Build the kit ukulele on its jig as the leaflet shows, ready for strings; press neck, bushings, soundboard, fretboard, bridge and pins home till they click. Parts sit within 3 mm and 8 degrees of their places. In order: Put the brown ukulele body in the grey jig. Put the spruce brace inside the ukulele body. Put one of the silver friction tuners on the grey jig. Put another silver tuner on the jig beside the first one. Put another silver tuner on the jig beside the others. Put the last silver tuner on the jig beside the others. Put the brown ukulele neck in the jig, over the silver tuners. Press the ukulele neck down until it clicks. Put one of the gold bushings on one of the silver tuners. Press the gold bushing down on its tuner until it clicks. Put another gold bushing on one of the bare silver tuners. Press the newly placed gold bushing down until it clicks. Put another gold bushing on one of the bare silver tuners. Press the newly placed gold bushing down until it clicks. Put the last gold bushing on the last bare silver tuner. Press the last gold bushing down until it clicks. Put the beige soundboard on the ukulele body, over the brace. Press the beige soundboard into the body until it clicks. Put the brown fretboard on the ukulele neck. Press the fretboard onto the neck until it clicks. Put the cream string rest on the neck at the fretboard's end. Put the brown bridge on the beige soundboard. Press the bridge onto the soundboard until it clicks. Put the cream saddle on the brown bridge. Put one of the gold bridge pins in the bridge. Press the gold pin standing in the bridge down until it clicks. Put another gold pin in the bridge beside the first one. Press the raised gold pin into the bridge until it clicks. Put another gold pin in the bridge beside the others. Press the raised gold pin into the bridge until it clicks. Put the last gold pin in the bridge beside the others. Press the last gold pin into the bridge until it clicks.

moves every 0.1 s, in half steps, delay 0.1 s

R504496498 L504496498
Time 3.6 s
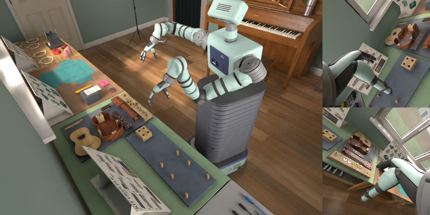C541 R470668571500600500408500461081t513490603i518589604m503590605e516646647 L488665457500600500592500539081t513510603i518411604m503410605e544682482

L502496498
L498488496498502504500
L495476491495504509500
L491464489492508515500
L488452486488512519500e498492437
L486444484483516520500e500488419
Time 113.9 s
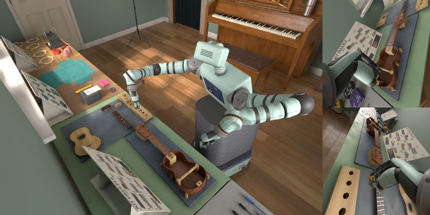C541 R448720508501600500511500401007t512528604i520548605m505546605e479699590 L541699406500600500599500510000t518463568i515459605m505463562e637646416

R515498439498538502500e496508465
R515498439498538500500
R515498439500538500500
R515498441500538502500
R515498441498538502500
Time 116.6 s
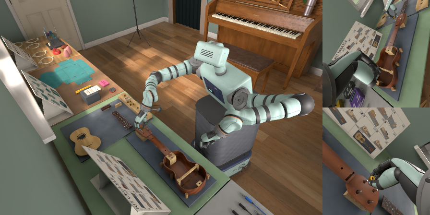C541 R458720462500600500423500436008t513527604i520549605m506547605e480692550 L541699405500600500599500510000t518463568i515459605m505463562e637646416

R502506504494500499500
R501508506
R502508504496500502500
R502508502
R502508502
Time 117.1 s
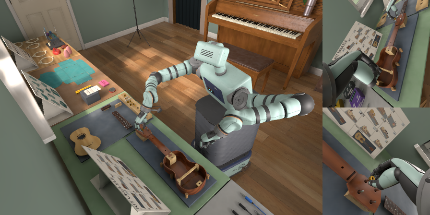C541 R458723462500600496423498436008t513527604i520549605m506547605e479694552 L541699405500600500599500510000t518463568i515459605m505463562e637646416

R502508502
R502508504
R502506504
R502506502
R502508502
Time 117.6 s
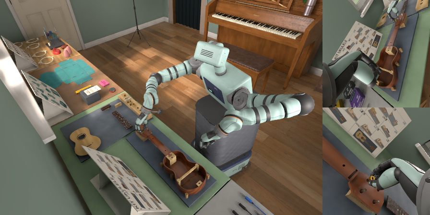C541 R458726462500600496423497436008t513527604i520549605m506547605e480696553 L541699405500600500599500510000t518463568i515459605m505463562e637646416

R502508502
R502506502
hold
hold
Ri499494498
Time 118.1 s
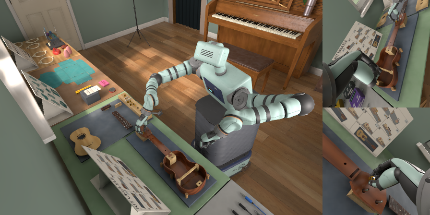C541 R458729462500600496423497436008t513527604i520549605m506547605e480698553 L541699405500600500599500510000t518463568i515459605m505463562e637646416

Rt501503499i500497499
Rt500499500i500501500m500501500
R502498502t500499500
Rt500498500i499502500m500502500
Rt500498500i500502500m500503500
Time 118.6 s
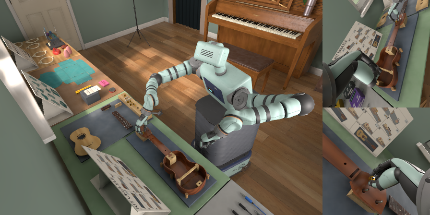C541 R458729462500600496423497436010t513526605i520550606m506547605e480698553 L541699405500600500599500510000t518463568i515459605m505463562e637646416

Rt500496500i500504500m500505500
Ri500505500m500507500
Rt500499500
hold
hold
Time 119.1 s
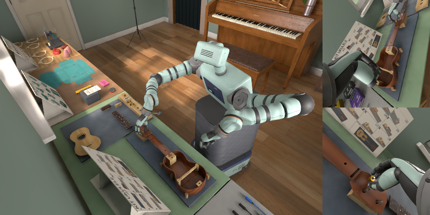C541 R458729462500600496423497436020t513522605i520555606m506554605e480698553 L541699405500600500599500510000t518463568i515459605m505463562e637646416

R502492502
R502486502502500500500
R504484502506500501500
R504488502506500501500
R502492502
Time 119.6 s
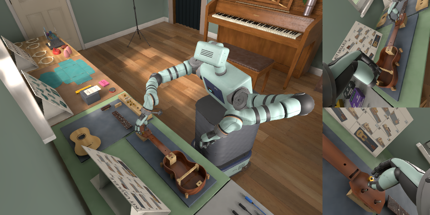C541 R458727462500600498423499436020t513523605i520556606m506555605e480696552 L541699405500600500599500510000t518463568i515459605m505463562e637646416

R502494502 L502496502
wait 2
Rt500502500i500498500m500499500
Rt500506500i500494500m500495500
hold
Rt499505500i500493500m500495500
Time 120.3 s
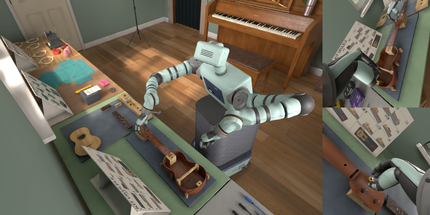C541 R458726462500600499423499436017t513525605i520554606m506554605e480695551 L541699405500600500599500510000t518463568i515459605m505463562e637646416

Rt499505500m500495500
Rt500503499i500497499m500499500
Rt500501500m500499500
Rt500502499i500498499m500499499
Rt500505498i499497499m499497499
R502502502t501510497i499495499m499495498
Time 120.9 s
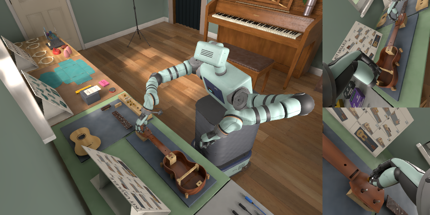C541 R458726462500600499423499436004t513531604i520547605m506548605e480695551 L541699405500600500599500510000t518463568i515459605m505463562e637646416

R502508502t501509497i499496499
R500512502t501503500i500498500m500499500
R500518504t501501500
R500524504502500498500
R500530502
